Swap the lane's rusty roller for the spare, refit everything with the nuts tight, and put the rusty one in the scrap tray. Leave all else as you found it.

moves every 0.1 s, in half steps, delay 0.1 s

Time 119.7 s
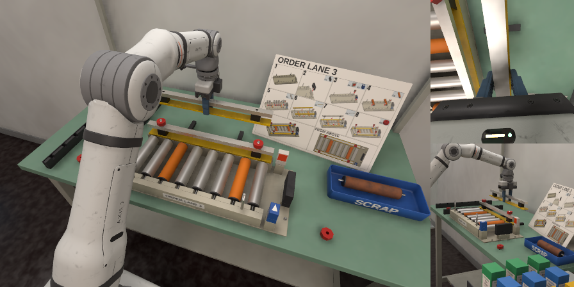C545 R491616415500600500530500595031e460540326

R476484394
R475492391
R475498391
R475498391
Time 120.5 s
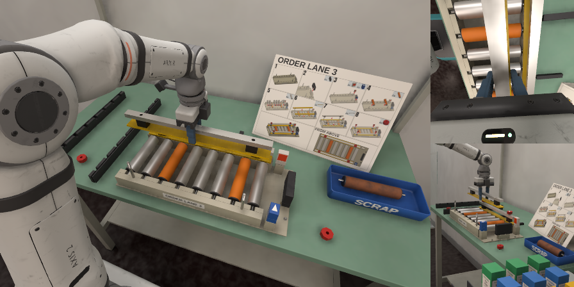C545 R481613370500600500530500595031e447523286

R478504398
R481508407
R486516432
R491520460
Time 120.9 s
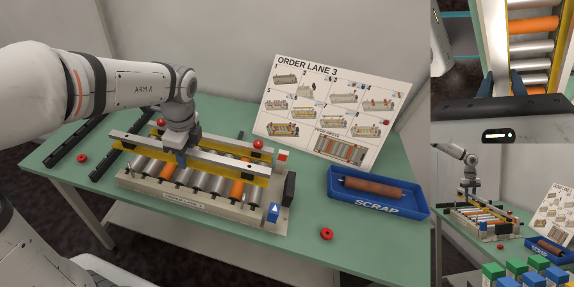C545 R477615349500600500530500595031e440522270

R496514485
R499504494
hold
hold
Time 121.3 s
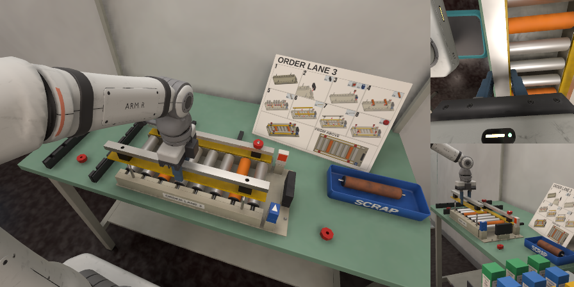C545 R476618346500600500530500595031e440522268

hold
R500508500
R498518499
R498520499
R500516500
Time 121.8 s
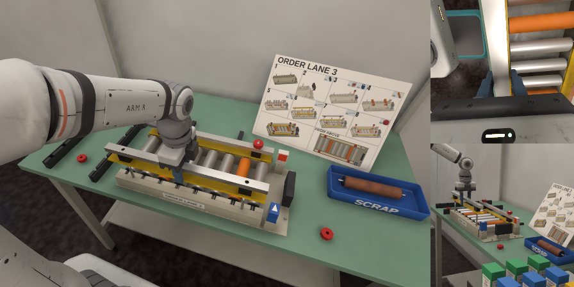C545 R476621345500600500530500595031e440522270

R500510500
R500504500
hold
hold
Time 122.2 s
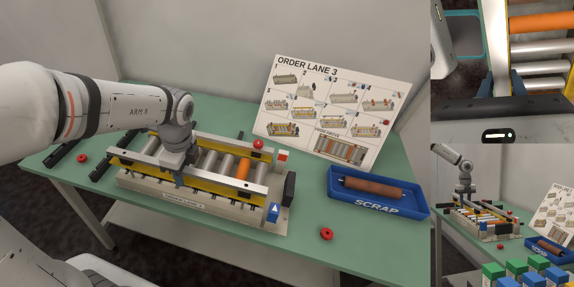C545 R476623345500600500530500595031e441522270

R500512500
R500524500
R500526500
R498520499
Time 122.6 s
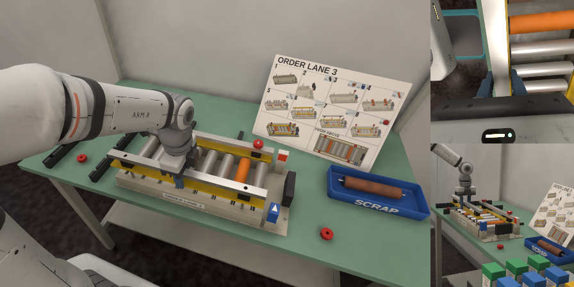C545 R476626346500600500530500595031e441522272

R498512499
R500506500
hold
hold
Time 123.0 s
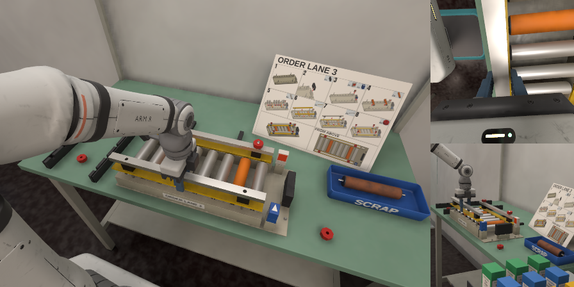C545 R476629345500600500530500595031e442522274

hold
R500508500
R500522500
R500532500
R500536500
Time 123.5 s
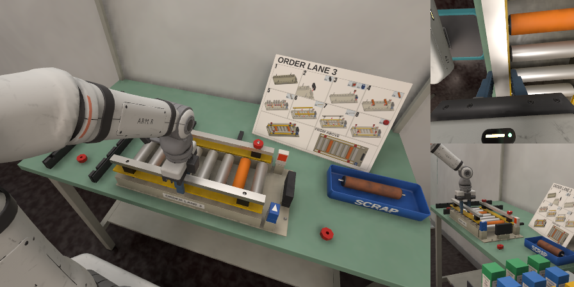C545 R476632345500600500530500595031e443522275

R500528500
R500520500
R499510497
R499506497500500500515
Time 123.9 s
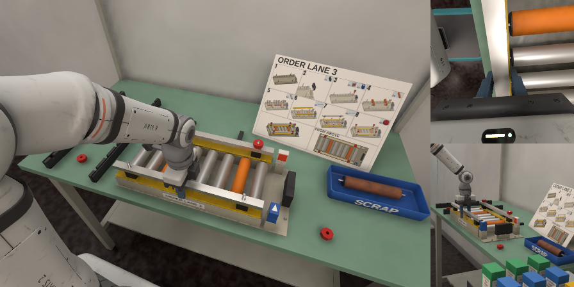C545 R476638345500600500530500595031e445522279

hold
hold
hold
hold
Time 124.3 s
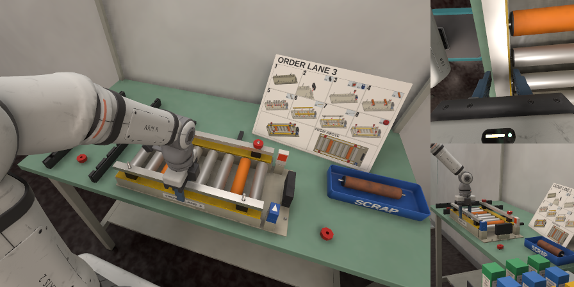C545 R476639345500600500530500595046e445522279

hold
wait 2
R500482500
R500464500500498500514
R500442500500494500500
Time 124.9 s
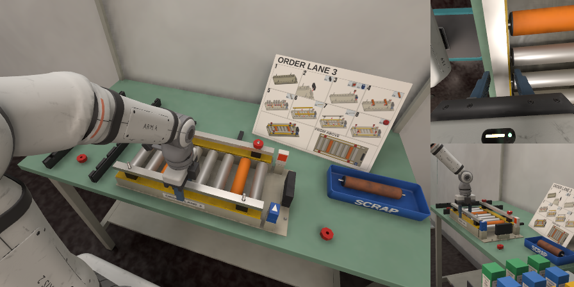C545 R476636345500600500530500595046e445522279

R499426502500486500500
R489418505500476500500
R477422509500470500500
R455442520500466500500
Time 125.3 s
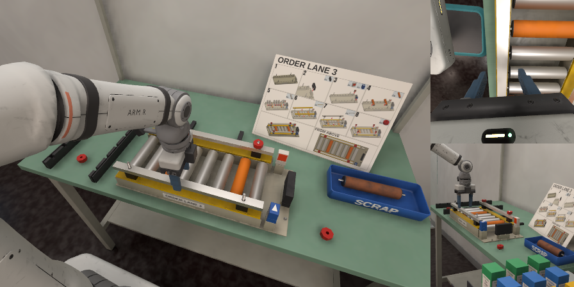C545 R473619346501600500515500599060e440522268

R434464530499464502500
R415486536499466502500
R407496541500468500500
R404502541500466500500
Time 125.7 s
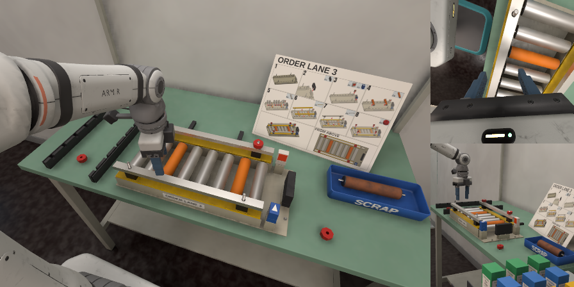C545 R457614353501600500490500599060e441522268

R403502543501466503500
R403502543501466503500
R401502542501468503500
R401502542499468502500
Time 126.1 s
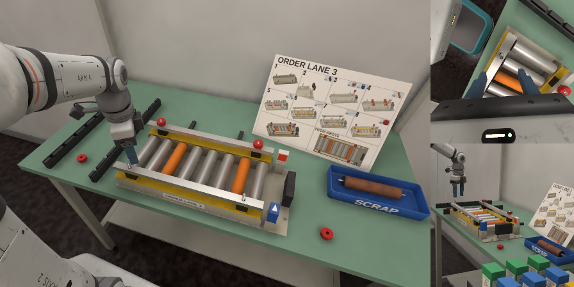C545 R436614362501600500465500594060e441522275

R403504543500466500500
R403504543502466501500
R401502542501466503500
R401502542501466503500
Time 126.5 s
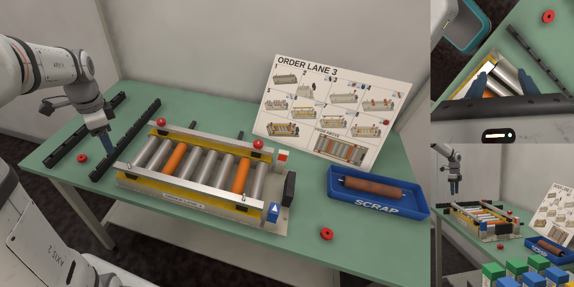C545 R416614370501600500443501582060e437523286

R403504543502468501500
R403502543502468501500
R403504543499466502500
R413516540499466502500
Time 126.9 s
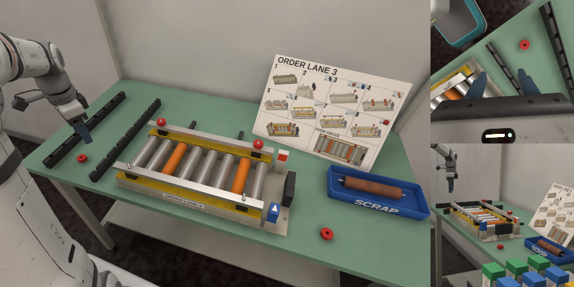C545 R395615379501600500425501566060e429526298

R424528533502466501500
R445546523502466501500
R465562515499468502500
R484558509499478502500
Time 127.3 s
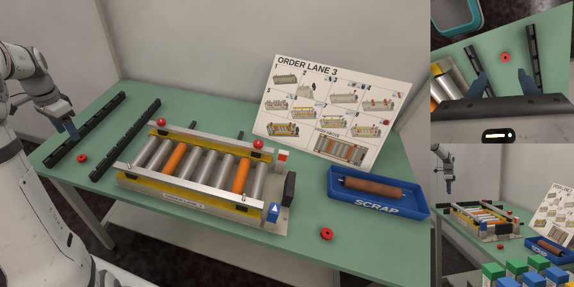C545 R383624384501600500411501545060e422531308

R493540503502486501500
R498520499
R501510498500498500500
hold
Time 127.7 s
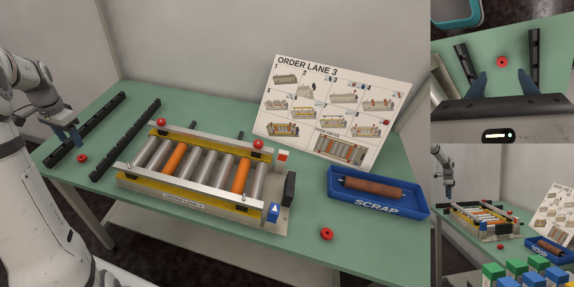C545 R382630385500600500408500539060e421532310

hold
hold
R500514500500506500482
R500532500500514500500
R500552500500522500500
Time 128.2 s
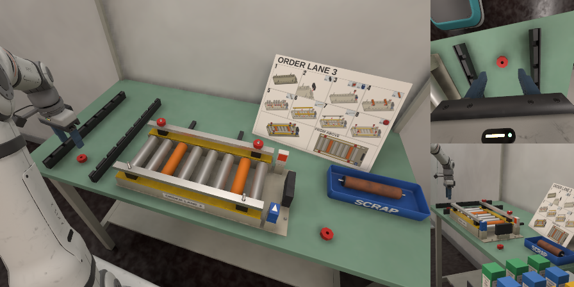C545 R382632385500600500409500542060e420533311

R502564501502524501500
R502566501502518501500
R501560498500510500500
R500546500
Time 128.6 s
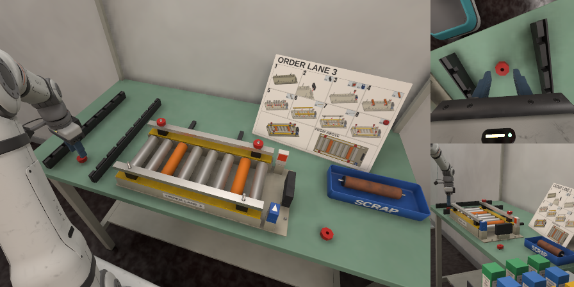C545 R382645385500600500416500555042e418536316

R500532500500502500500
R500518500
hold
R500502500
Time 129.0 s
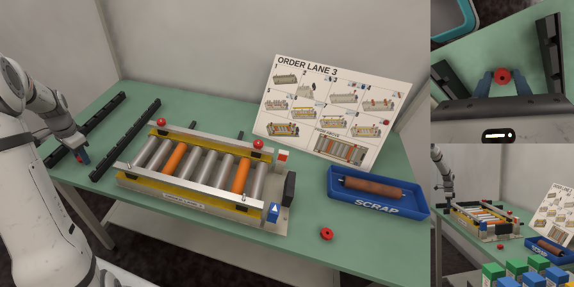C545 R382651385500600500417500556042e417537318

R500500500500500500460
R500500500500500500460
R500498500500500500460
R500498500500500500466
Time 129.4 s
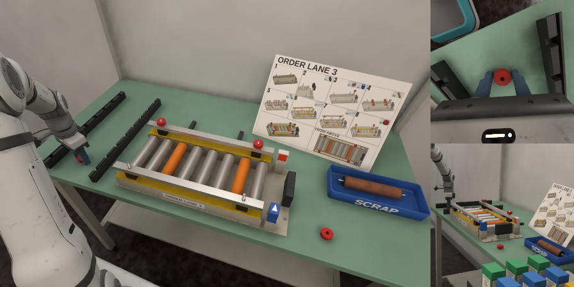C545 R382651385500600500417500556030e417537319

hold
hold
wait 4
R500484500
R500464500
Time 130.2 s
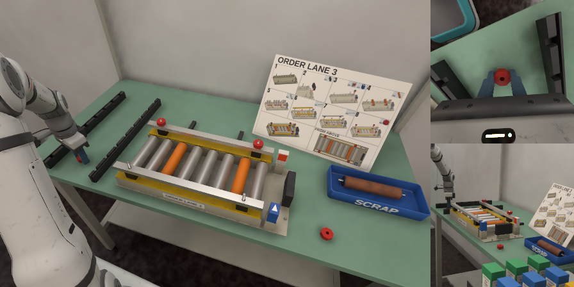C545 R382651385500600500417500556028e417537319

R501440498
R501424498
R500408500
R501400498500502500500
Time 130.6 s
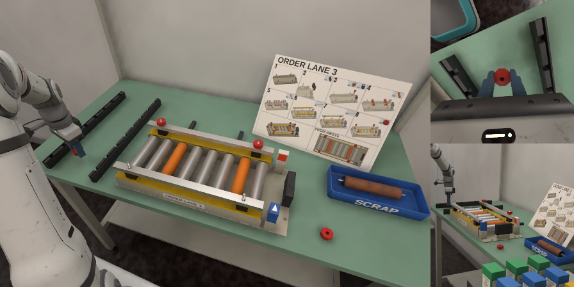C545 R382637385500600500417500556028e420533312

R509398494
R522404489
R547424477500502500500
R570448465
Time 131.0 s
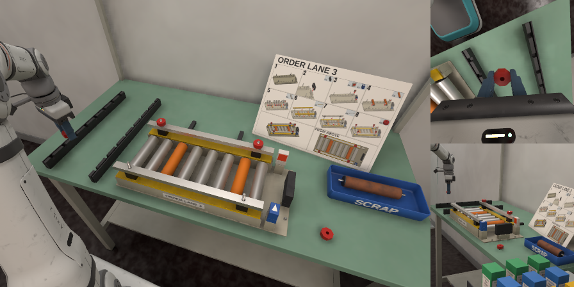C545 R384619384500600500418500557028e424529305

R585474456498502499500
R592490454498502499500
R595498453
R596498452
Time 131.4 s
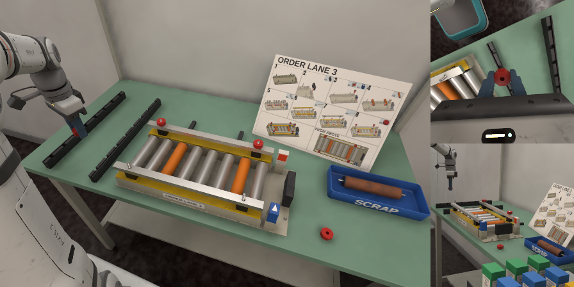C545 R404611374499600500419499558028e435524289

R593498452
R592500454499502497500
R588500456
R580498460500502500500
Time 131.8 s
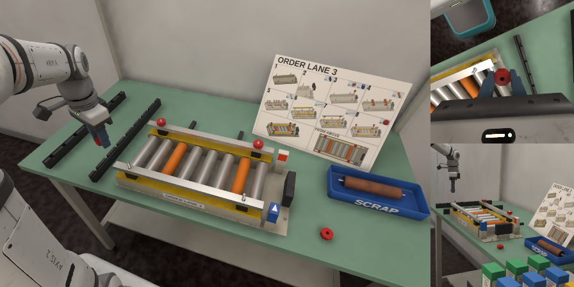C545 R424611364500600500419500559028e440522276

R562498470
R541500479
R521500490
R509500497
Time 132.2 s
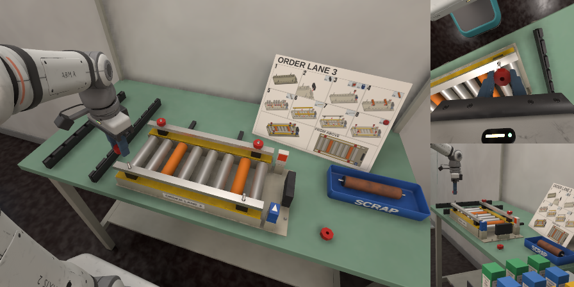C545 R435611359499600501420499559028e441522271

hold
R500500500
hold
hold
R500516500
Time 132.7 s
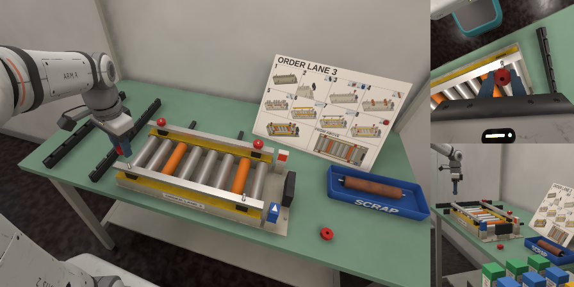C545 R436611358500600500419499559028e441522270

R500534500
R500546500
R499546502
R500538500
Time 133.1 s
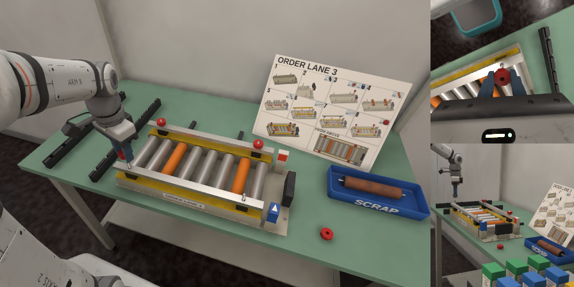C545 R436618358500600500419500559028e441522274

R500524500
R500512500
hold
hold
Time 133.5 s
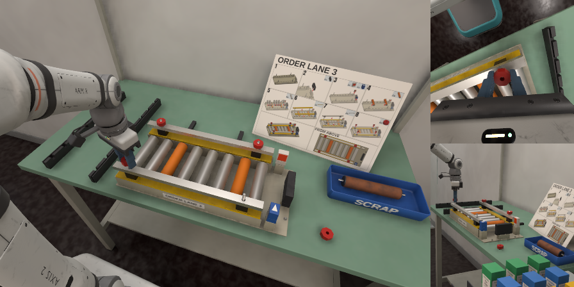C545 R436623358500600500419499559028e441522276

hold
R500506500
R500514500
R500518500
R501516498498508499500
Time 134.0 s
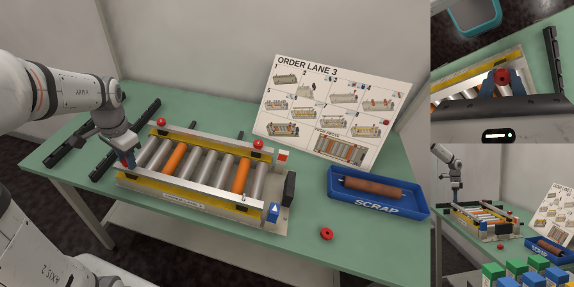C545 R436625358500600500419499559028e441522277

R500510500500546500500
R498506499500586500500
R498506499500608500500
R498506499500612500500
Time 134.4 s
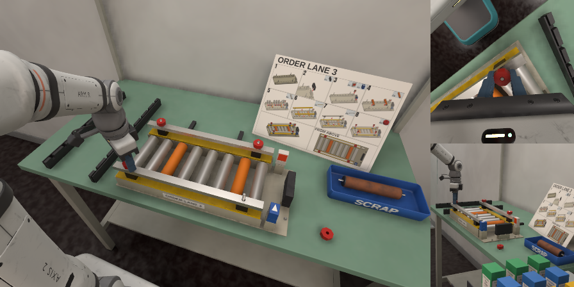C545 R436626358500600500450500587028e441522277

R498506499500612500500
R498506499500612500500
R498506499500612500500
R498506499500612500500
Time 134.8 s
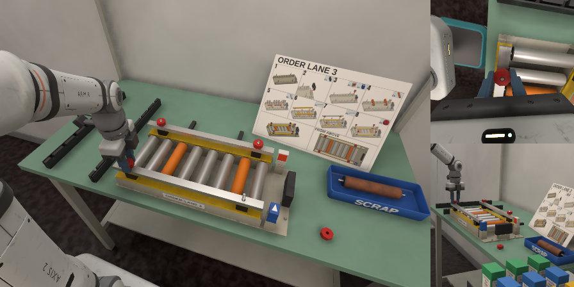C545 R436626358500600500519500598028e441522277

R499506502500612500500
R499506502500612500500
R499506502502612501500
R499506502502612501500
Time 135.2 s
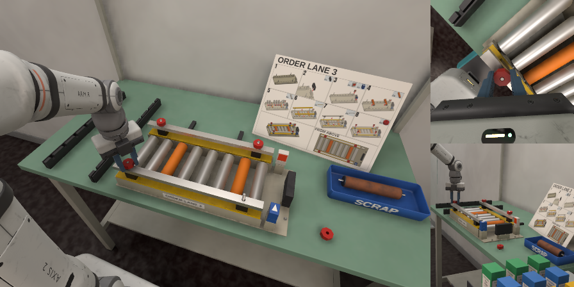C545 R436626358500600500584500554028e441522278

R499506502500612500500
R499506502500612500500
R499506502502614501500
R500506500502614501500
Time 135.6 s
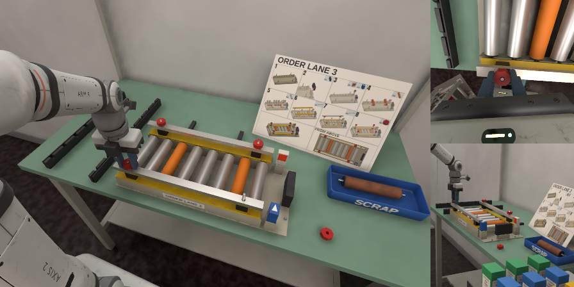C545 R436626358500600500594500466028e441522278

R500506500500612500500
R500506500500612500500
R500506500501612498500
R500506500501612498500
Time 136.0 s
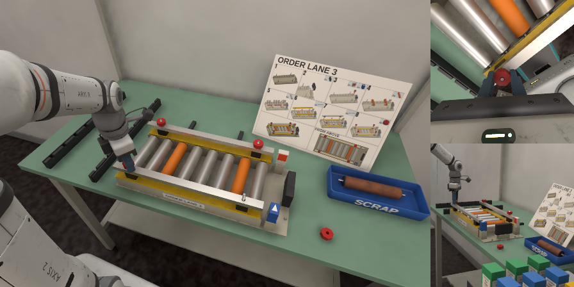C545 R436626358500600500549500413028e441522278

R500506500500612500500
R500506500500612500500
R500506500501612498500
R500506500501612498500
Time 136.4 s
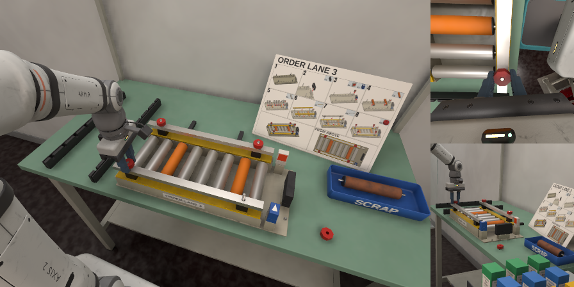C545 R436626358500600500470500404028e441522278

R500506500500614500500
R500506500500606500500
R500506500501574498500
R500506500500540500510
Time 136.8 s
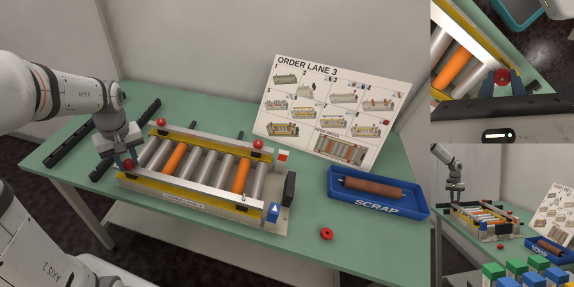C545 R436626358500600500411500455028e441522278

R500506500500518500500
hold
hold
R501498498500492500500
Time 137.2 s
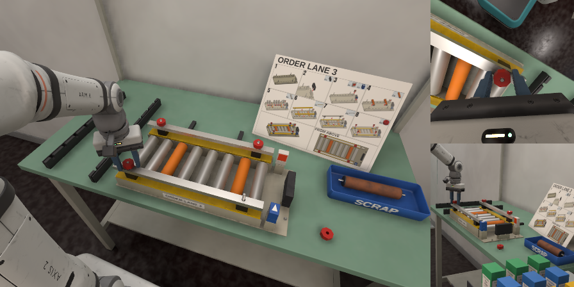C545 R436627358500600500404500472038e441522278

R500498500500454500500
R500500500500412500500
R500500500500390500500
R500498500500386500500
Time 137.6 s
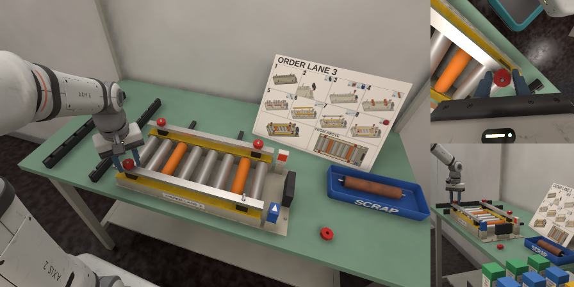C545 R436627358500600500418500443038e441522278

R500498500500386500500
R500500500500386500500
R500500500500386500500
R500498500500386500500
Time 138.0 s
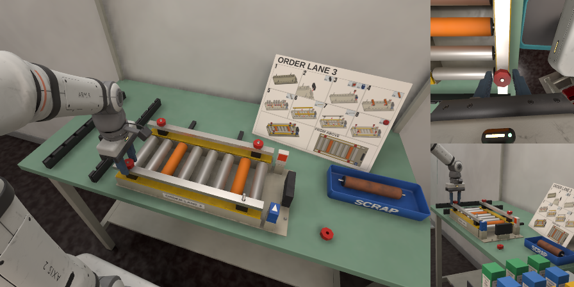C545 R436627358500600500488500401038e441522278

R500498500500386500500
R500500500500388500500
R500500500500388500500
R500498500500386500500
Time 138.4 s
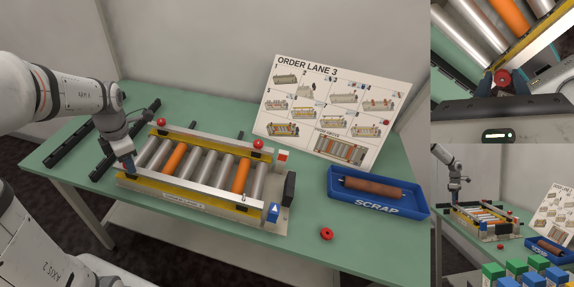C545 R436627358500600500565500424038e441522278

R500498500500386500500
R500500500498386499500
R500500500498386499500
R500500500500386500500
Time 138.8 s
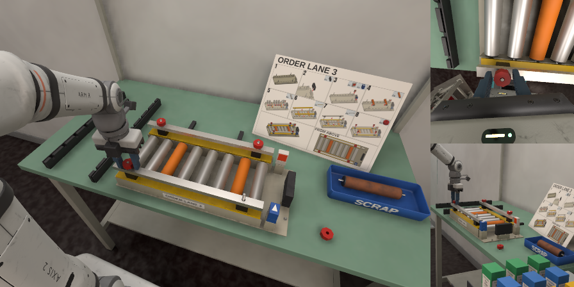C545 R436627358500600500600500497038e441522278

R500498500500386500500
R500498500500386500500
R500498500500388500500
R501500498500388500500
